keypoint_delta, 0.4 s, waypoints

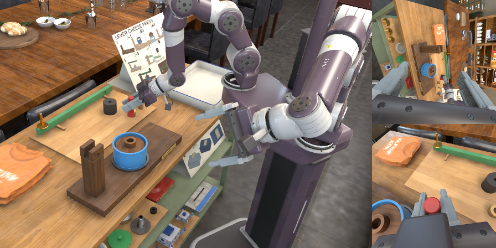R -157 773 1169, -80 59 -8, -11 0 99, 25. L 95 494 638, -73 59 35, -35 -76 55, 94. Base. Camera 947, 5 58 81, 100 -9 0

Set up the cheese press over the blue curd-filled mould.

R505483423519501465504501441 L500500500 B500500500
